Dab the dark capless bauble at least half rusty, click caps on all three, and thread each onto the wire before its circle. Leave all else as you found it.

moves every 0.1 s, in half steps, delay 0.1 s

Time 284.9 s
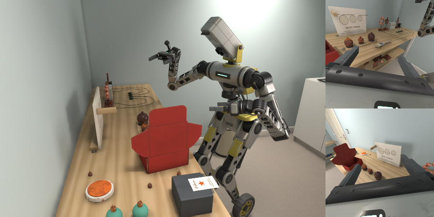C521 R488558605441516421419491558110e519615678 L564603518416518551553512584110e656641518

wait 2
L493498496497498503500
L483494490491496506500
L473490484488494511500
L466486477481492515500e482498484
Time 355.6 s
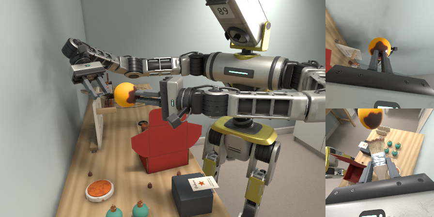C521 R447558430554566447430500429037e465549507 L480549402409503542494400495010e602546371

L501498504 B461502439
B457502432
B455503428
R500498502 B453504426
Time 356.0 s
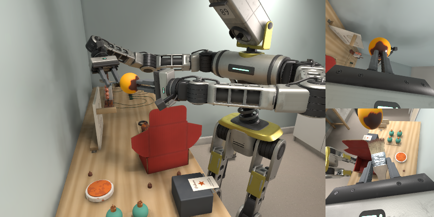C521 R451558469543565438418500443037e482549541 L478548436418504557493400496010e592546383

B454503427
R502498500 B456503430
B460503436
B465502444
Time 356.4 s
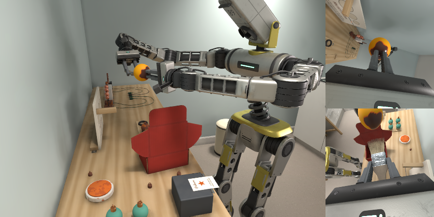C521 R467558520527565429406500465037e519549585 L485548481435504575493400498010e582545402

B472501454
B479501466
R497502497 L497502497 B487500479
R499500494 B496500491
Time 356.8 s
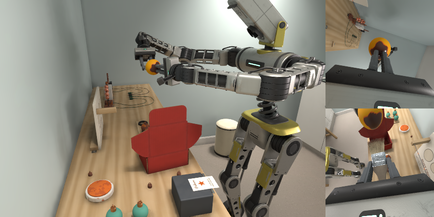C521 R480558542518565426403499476037e535549597 L493548501444504583493400499010e580545410

R497502495 L499502494 B503500492
L497502497 B508500481
R499500502 L499500502 B513499466
B517499453
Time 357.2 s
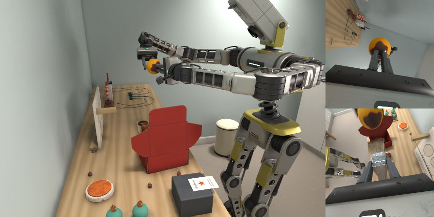C521 R480558549514566426402500481037e539549603 L491548507449503586492400499010e571546413

B521499443
R500500500 B524499436
L500500502 B526498430
B527498426
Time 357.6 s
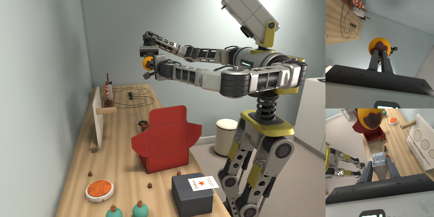C521 R479558570503565424400500496037e545549613 L484548527462503593492400501010e551545421

R501500504 B527498426
L500500500 B526498429
B525498433
B522499440
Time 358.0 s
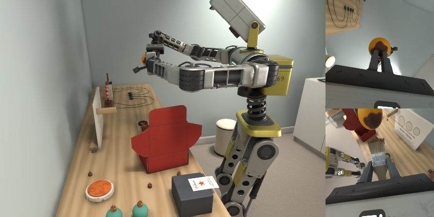C521 R485558604484565426402500521037e560549631 L478548561486504599493400503010e514546444

R500500498 B518499450
B514500462
L501498496 B510500474
R500500498 B505500487
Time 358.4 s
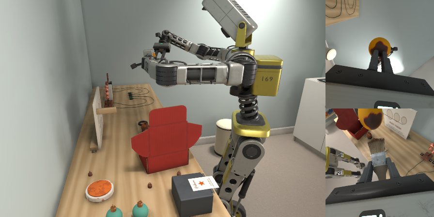C521 R491558620474565429406500534037e568549636 L479548579499504600493400504010e501546455

R499500496 L499500496
hold
L500498498
hold
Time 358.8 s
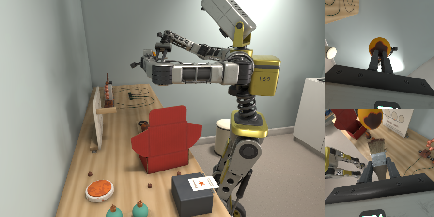C521 R492558623473565429407500536037e569549637 L479548582501504600493400504010e499546458

hold
hold
R502514489500496500500 L487508499495500503500
R502532475500492500500 L471518501489502505500
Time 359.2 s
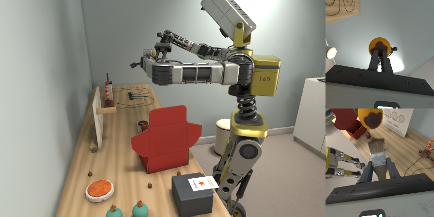C521 R492558623473565429407500536037e569549637 L479548582501504600493400504010e499545457

R500554459502488500500 L455530503481502509500
R501572446502484500500 L447540500474502512500
R503584437502482500500 L446546497471504515500
R505588435502480500500 L451550491469504516500
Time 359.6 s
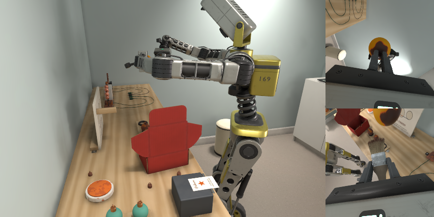C521 R492569614479566428404500527037e570555637 L470554582502517599500401517010e499540462

R505588435502480500500 L464550486467504516500
R505588435502480500500 L475548483467504516500
R504588433502480500500 L485550481466506514500
R503588434504480499500 L491550480466506514500
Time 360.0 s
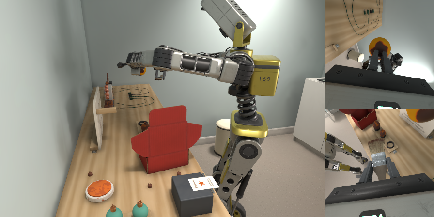C521 R493588600490567427401500513037e569564635 L462565579502540592513409540010e500533469

R503588436504480499500 L494550477468508514500
R505588435502480500500 L498548476468510514500
R505588435502480500500 L498548476468510512500
R503588436502480501500 L498548476468510512500
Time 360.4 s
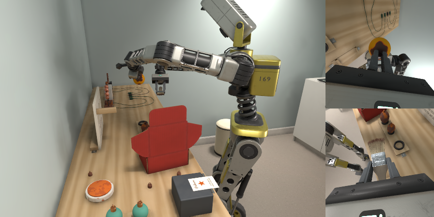C521 R494608585502569427400500497037e565572629 L461576574502561579524423559010e502529474

R502584438502482501500 L498550476468512512500
R503578444502484501500 L496548474467512510500
R502560456502486500500 L496546474467512510500
R501540471502490500500 L498546474467514510500
